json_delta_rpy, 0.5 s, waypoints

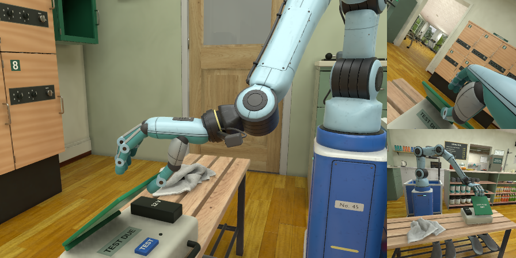R 683 588 223, 52 16 -84, 81 23 54, 50, tips 18 22 149, 25 90 149, 5 90 149, -15 90 145, -33 93 130. Camera 379 1090 435, 34 -92 -21, -94 -35 0

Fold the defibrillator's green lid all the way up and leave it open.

{"arm": {"position": {"x": 117.1, "y": -7.1, "z": 56.5}, "rotation": {"roll": -2.6, "pitch": 8.3, "yaw": -0.1}, "grip": 0.42, "thumb": {"thumb_x": -0.8, "thumb_y": 2.1, "thumb_z": -0.7}, "ring": {"ring_x": 0.0, "ring_y": -0.2, "ring_z": 0.0}, "little": {"little_x": 0.0, "little_y": -0.1, "little_z": 0.0}}}
